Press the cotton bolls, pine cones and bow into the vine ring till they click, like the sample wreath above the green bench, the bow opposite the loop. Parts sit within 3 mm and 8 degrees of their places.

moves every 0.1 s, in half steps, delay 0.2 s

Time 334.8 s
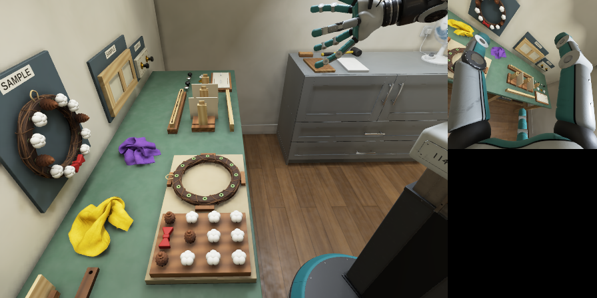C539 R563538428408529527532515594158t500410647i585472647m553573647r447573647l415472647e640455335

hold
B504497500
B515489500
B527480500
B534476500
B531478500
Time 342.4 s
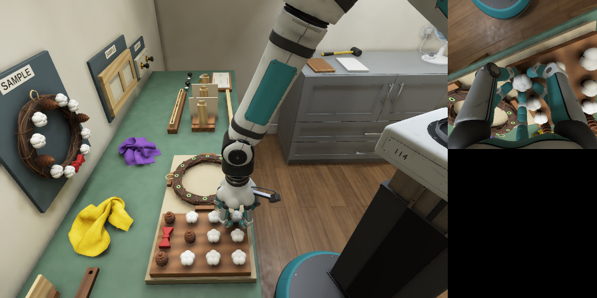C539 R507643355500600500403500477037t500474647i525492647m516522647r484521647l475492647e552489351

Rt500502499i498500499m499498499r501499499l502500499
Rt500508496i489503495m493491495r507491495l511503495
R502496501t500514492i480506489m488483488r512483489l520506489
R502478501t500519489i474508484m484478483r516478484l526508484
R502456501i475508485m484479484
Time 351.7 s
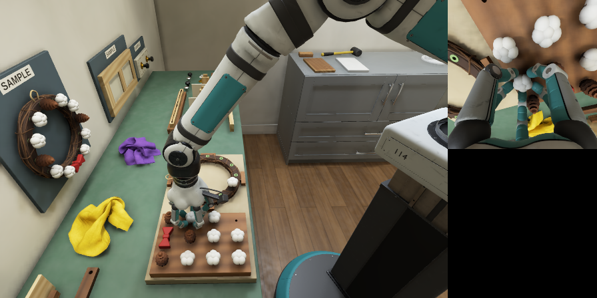C539 R475643355499600500403499476034t500476647i525492647m515521647r485520647l477492647e543503350

Rt500510495i487504493m491488493r509487492l515505492
R502496501t500516491i478507487m486481486r514480485l523508485
R502478501t500518490i476508485m484479484r515478484l525509484
R503456502r515479485
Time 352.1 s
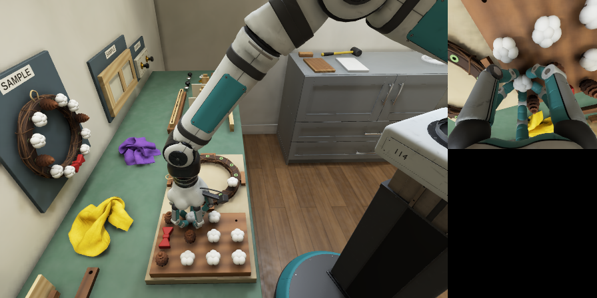C539 R475643355499600500403499476031t500477647i523492646m514519647r486519647l479493647e543503350

R510434507m485480485
R518422517i477508487
R535430538
R554450559
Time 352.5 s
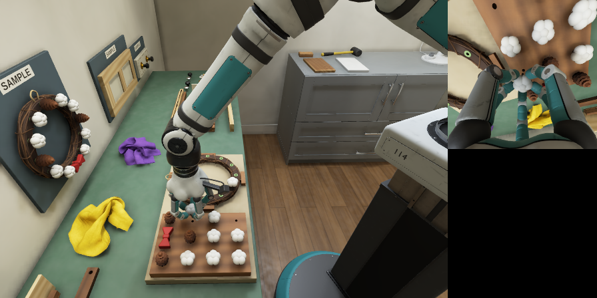C539 R476633356499600500403499476030t500478646i522492646m514519646r487518646l479493646e546498350

R566474574
R567494575
R560518568501502498500
R549536553
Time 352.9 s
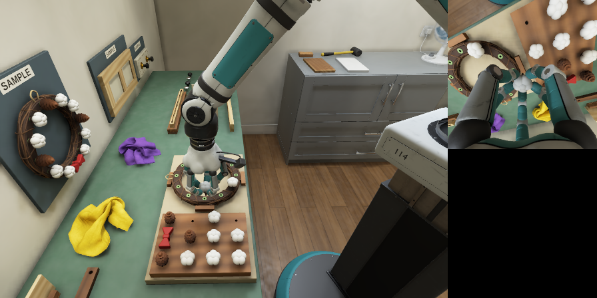C539 R488624369499600500403499476030t500478646i522492646m514519646r487518646l479493646e555486356

R532544531
R514538515
R507524505i478509487m486479486
R503510499
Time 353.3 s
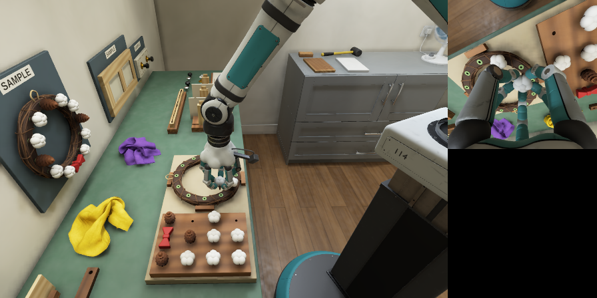C539 R496632378500600500403500477030t500478646i522492646m514519646r487518646l479493646e556487362

hold
hold
hold
hold
R502506501
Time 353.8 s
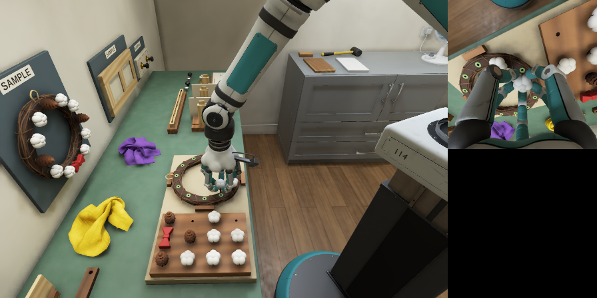C539 R496634378500600500403500477030t500478646i522493646m514519646r487518646l479493646e554489363

R502516501r514479486
R502526501
R502532501
R503540499
R503542499
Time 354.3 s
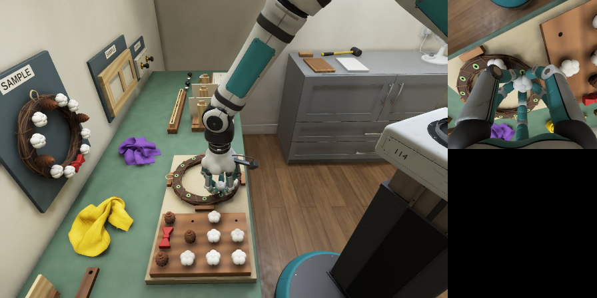C539 R496638379500600500403500477030t500478646i522493646m514519646r487518646l479493646e552491363

R503530499
R503522499i477508486r515480485
R501504498
R501484498
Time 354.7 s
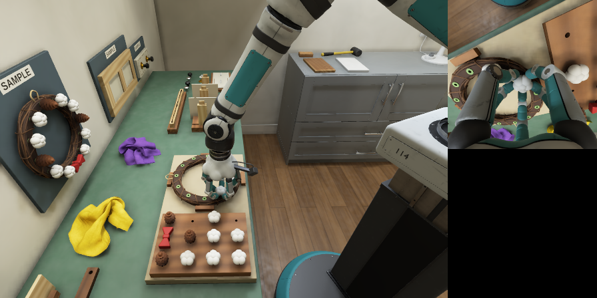C539 R496643379499600500403499477029t500478646i522492645m514519646r487518646l479492646e550495364

R501482498
R503484499
hold
hold
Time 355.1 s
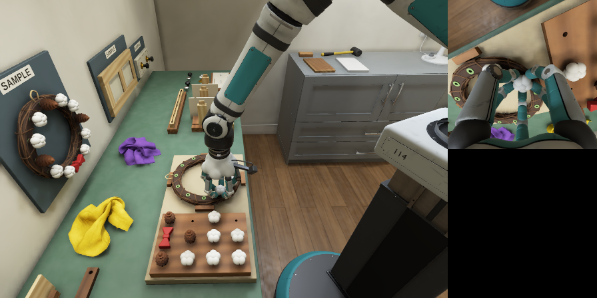C539 R496641379500600500403500477029t500478646i522493645m514519646r487518646l479493646e551493364

hold
hold
R503504499
R503512499t500513494i483506491m489484490r512484490l519507490
R503510499t500504498i494502497m496494497r504494497l507502497
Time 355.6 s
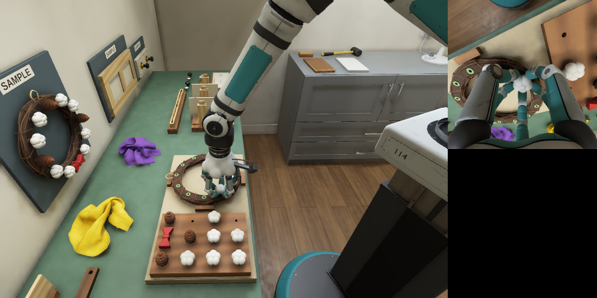C539 R496641379500600500403500477030t500478646i522493645m514519646r487518646l479493646e551493364

R500502500t500499500i500501500m500501500r500501500l499500500
Ri500500499
Ri500500499m500501500r500501500
Rt500500499i500500499r500501499l500500499
